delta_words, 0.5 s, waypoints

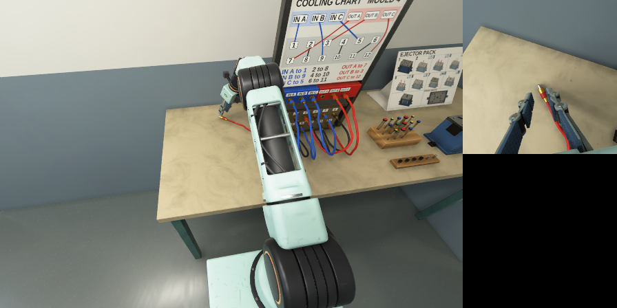R -37 617 802, -30 91 29, 69 0 73, 30. Base. Head -9 50. Camera 690, 0 77 64, 100 0 0

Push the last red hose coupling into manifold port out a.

R right 2 down 48 away 4 tipnear 3 tipright 3 B500500500
